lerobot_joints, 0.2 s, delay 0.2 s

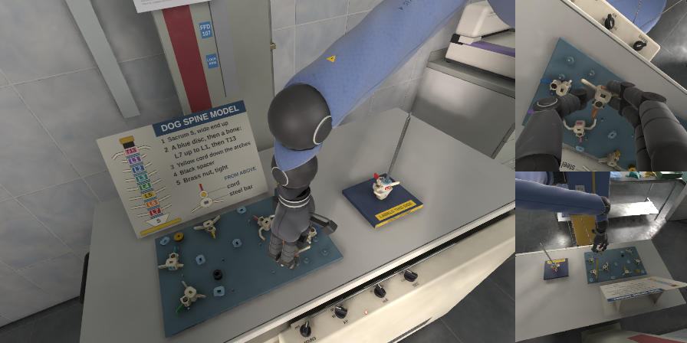R joints 109 19 -109 128 -69 6 82, 535 7 72, 0 -1 -100, -43 90 0, 19, tips 0 -22 176, 15 18 177, -15 21 178. Torso joints 653. Base. Camera 264 183 616, 69 -27 -67, -44 -89 -9
{"j1.pos": 108.7, "j2.pos": 19.3, "j3.pos": -109.5, "j4.pos": 128.3, "j5.pos": -69.4, "j6.pos": 6.0, "j7.pos": 81.7, "grip.pos": 12, "thumb_x.pos": 0.0, "thumb_y.pos": -21.5, "thumb_z.pos": 175.9, "index_x.pos": 15.2, "index_y.pos": 17.7, "index_z.pos": 177.1, "middle_x.pos": -15.2, "middle_y.pos": 21.5, "middle_z.pos": 177.9, "t1.pos": 652.9, "forward.pos": 0.0, "left.pos": 0.0, "turn_left.pos": 0.0}

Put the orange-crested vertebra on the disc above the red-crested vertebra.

{"j1.pos": 110.8, "j2.pos": 21.3, "j3.pos": -108.0, "j4.pos": 129.1, "j5.pos": -70.5, "j6.pos": 8.9, "j7.pos": 81.0, "grip.pos": 2, "thumb_x.pos": 0.0, "thumb_y.pos": -17.2, "thumb_z.pos": 174.5, "index_x.pos": 15.2, "index_y.pos": 16.3, "index_z.pos": 176.7, "middle_x.pos": -15.2, "middle_y.pos": 16.0, "middle_z.pos": 176.1, "t1.pos": 653.1, "forward.pos": 0.0, "left.pos": 0.0, "turn_left.pos": 0.0}
